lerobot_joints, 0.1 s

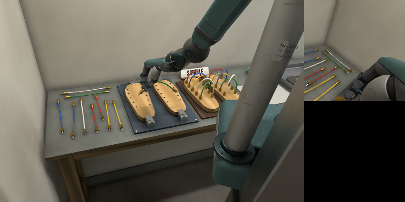R joints -69 18 137 -21 25, 207 453 158, -17 27 -95, 66 75 10, 0, tips 15 39 125, 21 50 123, 5 53 123. Torso joints 683. Base. Camera -437 279 612, 77 18 -61, 27 -96 6
{"j1.pos": -68.7, "j2.pos": 18.5, "j3.pos": 136.7, "j4.pos": -20.9, "j5.pos": 25.3, "grip.pos": 0, "thumb_x.pos": 15.3, "thumb_y.pos": 38.5, "thumb_z.pos": 124.6, "index_x.pos": 21.2, "index_y.pos": 50.5, "index_z.pos": 123.5, "middle_x.pos": 4.6, "middle_y.pos": 52.6, "middle_z.pos": 123.2, "t1.pos": 682.8, "forward.pos": 0.0, "left.pos": 0.0, "turn_left.pos": 0.0}

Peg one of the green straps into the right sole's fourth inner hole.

{"j1.pos": -65.8, "j2.pos": 15.6, "j3.pos": 132.6, "j4.pos": -8.2, "j5.pos": 15.4, "grip.pos": 0, "thumb_x.pos": 16.2, "thumb_y.pos": 40.6, "thumb_z.pos": 123.6, "index_x.pos": 20.8, "index_y.pos": 46.3, "index_z.pos": 121.5, "middle_x.pos": 4.7, "middle_y.pos": 50.1, "middle_z.pos": 121.5, "t1.pos": 682.8, "forward.pos": 0.1, "left.pos": 0.0, "turn_left.pos": 0.0}
